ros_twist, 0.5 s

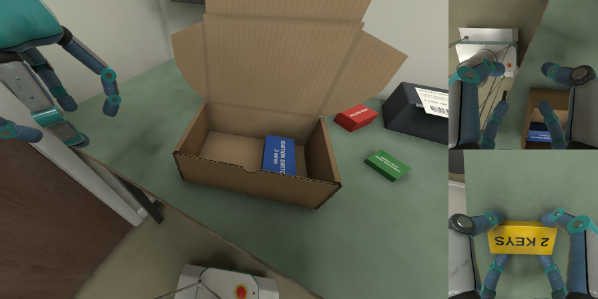R 405 -597 812, 1 0 -100, 80 59 1, 62, tips 0 -39 123, 36 0 122, 0 36 122, -34 0 123. L 279 204 951, 1 3 -100, 69 72 3, 60, tips 0 37 123, 37 0 123, 0 -37 123, -37 0 123. Base. Head 8 48. Camera 154 11 1065, 66 9 -74, 14 -99 0

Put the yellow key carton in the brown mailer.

right_twist: {linear: {x: 0.001, y: -0.001, z: 0.000}, angular: {x: 0.00, y: 0.00, z: 0.00}}
right_gripper: {position: 0.066}
right_thumb: {thumb_x: 0.000, thumb_y: -0.005, thumb_z: -0.002}
right_index: {index_x: 0.005, index_y: 0.000, index_z: 0.000}
right_middle: {middle_x: 0.000, middle_y: 0.004, middle_z: 0.000}
right_ring: {ring_x: -0.004, ring_y: 0.000, ring_z: -0.002}
left_twist: {linear: {x: 0.000, y: 0.000, z: 0.000}, angular: {x: 0.00, y: 0.00, z: 0.00}}
left_gripper: {position: 0.060}
left_thumb: {thumb_x: 0.000, thumb_y: 0.000, thumb_z: 0.000}
left_index: {index_x: 0.000, index_y: 0.000, index_z: 0.000}
left_middle: {middle_x: 0.000, middle_y: 0.000, middle_z: 0.000}
left_ring: {ring_x: 0.000, ring_y: 0.000, ring_z: 0.000}
cmd_vel: {linear: {x: 0.000, y: 0.000}, angular: {z: 0.000}}
head: {pan: 0.00, tilt: 0.00}
